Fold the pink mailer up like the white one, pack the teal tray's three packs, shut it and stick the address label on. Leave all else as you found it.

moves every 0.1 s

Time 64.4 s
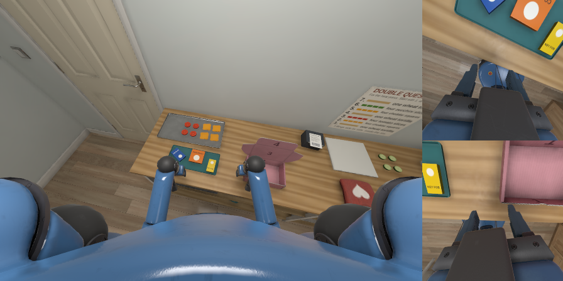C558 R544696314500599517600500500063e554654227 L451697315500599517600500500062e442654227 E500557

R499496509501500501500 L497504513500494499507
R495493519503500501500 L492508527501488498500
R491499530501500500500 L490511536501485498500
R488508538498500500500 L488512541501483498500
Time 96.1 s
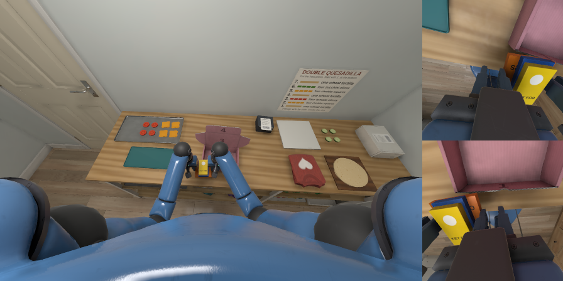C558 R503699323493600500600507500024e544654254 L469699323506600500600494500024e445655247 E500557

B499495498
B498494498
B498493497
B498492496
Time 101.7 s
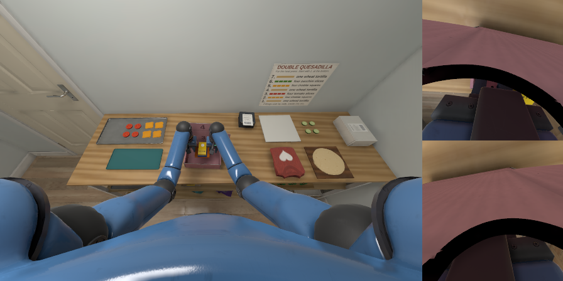C558 R501704356493600500600507497024e534643282 L466704357506600500600494496024e450647279 E500557

R497504501 L504504501
R498510501 L505510501
R498517500501501502500 L505517500
R498522500 L505522500
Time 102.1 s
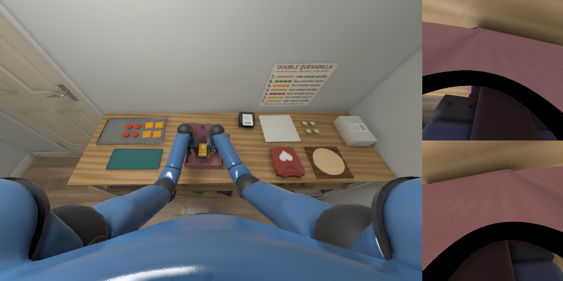C558 R501710356493600500600507496024e535643282 L467710358506600500600494496024e450646279 E500557

R498525500 L505526500
R497527501 L504527500
R496527500 L503527500
R496524500 L503525500
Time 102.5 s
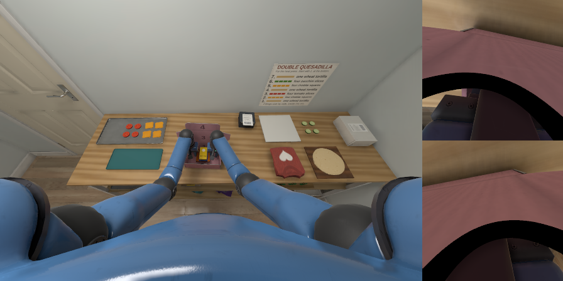C558 R501722356493600500600507496024e534642284 L467722358506600500600494496024e450646281 E500557

R496518501 L503519500
R497513500 L504513500
R497506500 L504507500
hold
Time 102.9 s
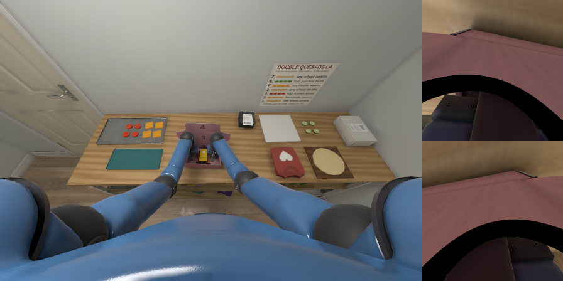C558 R501727356493600500600507496024e533641286 L467727358507600500600493496024e450645283 E500557

hold
R498500501500500501496 L501500500500500499496
R500500501 L500500500
R501500501 L499500500
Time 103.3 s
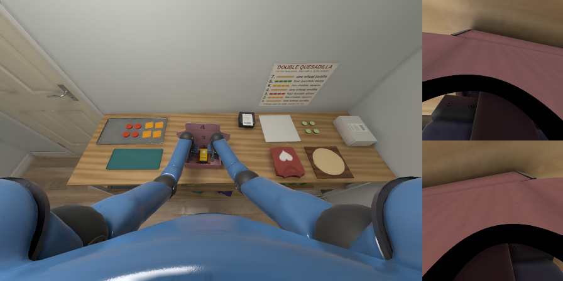C558 R501727357492600500600508496020e533641287 L467727358507600500600493496021e450645283 E500557

R502499500 L498500500
R502497499 L498497500
R501493499501500500500 L499493500501500499500
R500486500507500502500 L500486500506500499500
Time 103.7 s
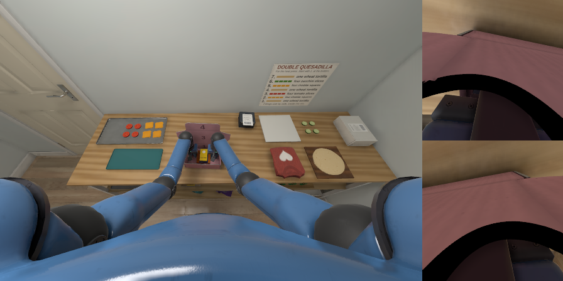C558 R502725357492600503600509496020e534642285 L466725358508600502600492496020e450645281 E500557

R499480500512500505500 L500480499511500498500
R500475499513500506500 L501475498513500498500
R501471499513500505500 L500471499513500498500
R501469499512500505500 L500469500512500498500
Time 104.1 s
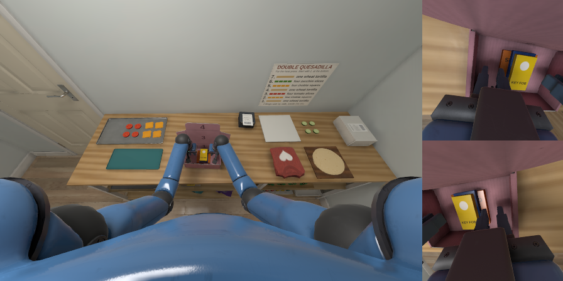C558 R502713357484596522599517499020e539649272 L466713358511597521599490494020e448651269 E500557

R501468500512499504500 L499468500512501498500
R505468500511495503500 L495468501511505500500
R511468499509490501500 L488468501509510501500
R520472499507481497500 L480472500506519504500
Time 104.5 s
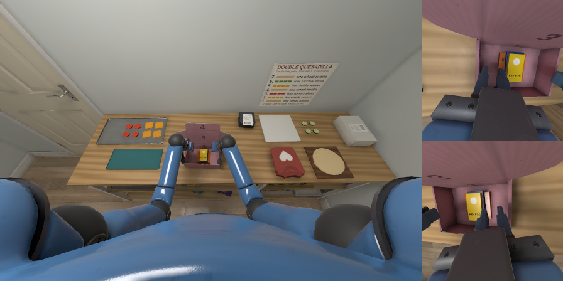C558 R505699356477591534597519513020e544652261 L462699358514593534598492481020e446653259 E500557

R528477498506473493500 L472477499504527506500
R533481497505469492500 L467481500503530507500
R534484497504468492500 L466483501503531508500
R534484500505468492500 L466484502503531508500
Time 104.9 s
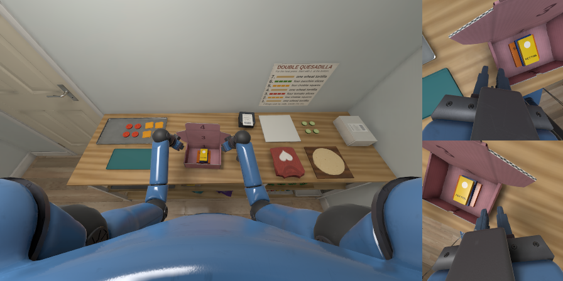C558 R520691355473592529582506557020e548653260 L448691358519593531579504439020e443653261 E500557

R533482502505468493500 L467483504503532507500
R531482505505468494500 L469482507504532506500
R529482509506469495500 L471482511504532505500
R525483515505468496500 L476483517503533504500
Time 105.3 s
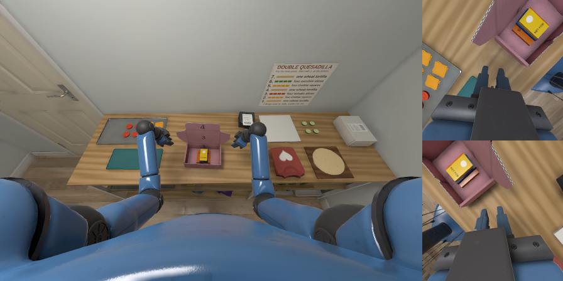C558 R533683358468592523546494589020e551651266 L435683362525593525541513410020e437650270 E500557

R519486520504468497500 L483485522501533502500
R510491525500471499500 L492491525497531499500
R503497527496475500500 L499497527494527497500
R498499526493484500500 L504499526491517496500
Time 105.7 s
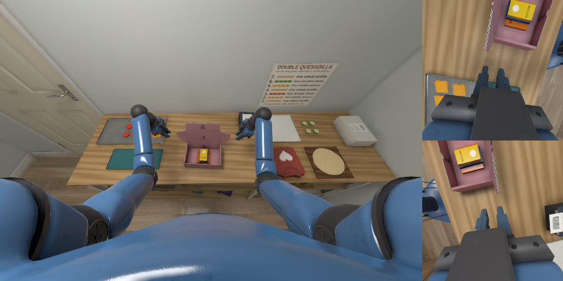C558 R537680369462592506506496600020e554644284 L432680373535593506499507400020e431640290 E500557

R496499522493494500500 L506500522489507497500
R497499512496499500500 L504499511492502499500
L501499502
hold
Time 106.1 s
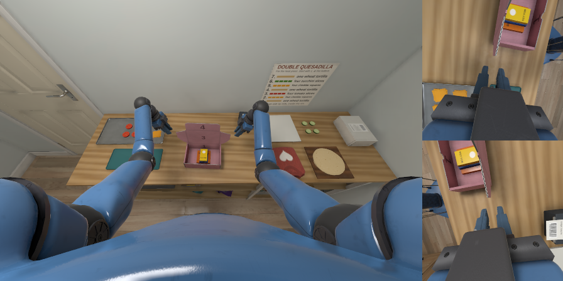C558 R536680373462593500504502600020e554638294 L433680377537593496495498400020e429630301 E500557

L500499498501499500500
R500499499500500500500
hold
L500500501
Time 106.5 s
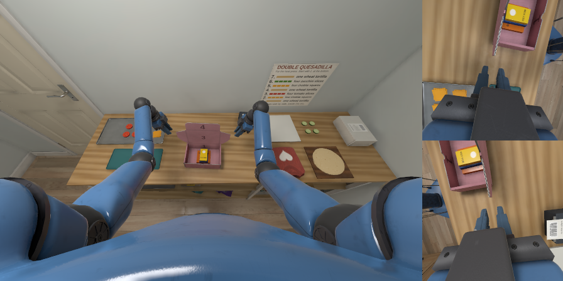C558 R536680373462593500504502600020e554638294 L433680377537593497496498400020e429631301 E500557

hold
R494501500500500500512 L507500499500500500512
R481502499 L519501498
R473502499500501500500 L527502498
